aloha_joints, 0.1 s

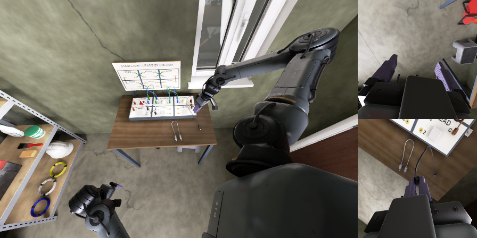R joints 51 117 -87 118 -36 8 119, 253 -556 1031, 29 15 -95, -40 -88 -26, 12. L joints 18 -5 -25 90 11 -108 15, 492 63 951, 0 0 -100, 0 -100 0, 94. Torso joints 548. Base. Head -69 57. Camera 185 -65 1668, 20 -50 -84, -93 -36 0
[0.309, -0.084, -0.437, 1.567, 0.184, -1.887, 0.266, 1.00, 0.884, 2.049, -1.522, 2.068, -0.626, 0.145, 2.078, 0.13, 0.548, 0.000, 0.000, 0.000, -1.200, 0.998]

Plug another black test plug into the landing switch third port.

[0.310, -0.084, -0.437, 1.566, 0.184, -1.886, 0.266, 1.00, 0.908, 2.120, -1.511, 2.164, -0.523, 0.075, 1.919, 0.00, 0.548, 0.000, 0.000, 0.000, -1.199, 0.999]
